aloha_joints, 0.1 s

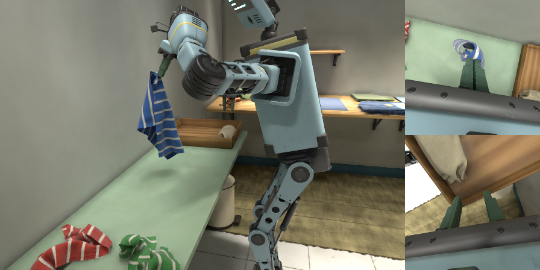R joints 114 85 -113 138 81 -75 -21, 297 -337 136, 3 9 -100, 96 -26 1, 40. L joints 112 65 -56 124 89 -106 55, 415 318 426, 49 1 -87, -1 -100 -2, 2. Torso joints 486. Base. Camera -32 1307 548, 27 -91 -32, -96 -28 -3
[1.947, 1.143, -0.980, 2.172, 1.552, -1.853, 0.963, 0.01, 1.981, 1.479, -1.975, 2.405, 1.416, -1.301, -0.372, 0.37, 0.486, 0.000, 0.000, 0.000]

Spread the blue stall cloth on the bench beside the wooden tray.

[1.947, 1.143, -0.980, 2.172, 1.552, -1.853, 0.963, 0.00, 1.981, 1.479, -1.975, 2.405, 1.416, -1.301, -0.372, 0.37, 0.486, 0.000, 0.000, 0.000]
